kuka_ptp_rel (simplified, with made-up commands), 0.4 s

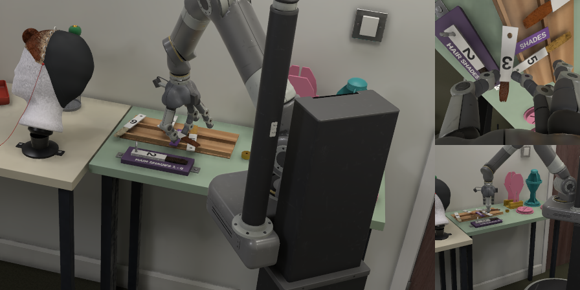R joints -39 32 -34 110 4 50 49, 567 78 86, 3 -9 -99, 42 -90 10, 21, tips 0 -27 176, 30 99 175, 0 17 178, -30 99 175. Torso joints 746. Base. Camera -1078 771 1059, 78 -39 -49, -40 -91 9

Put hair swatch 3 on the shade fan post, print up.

PTP_REL {A1 -1.00, A2 -3.39, A3 6.36, A4 2.75, A5 -3.58, A6 -3.98, A7 -12.99}
GRIP(5.9)
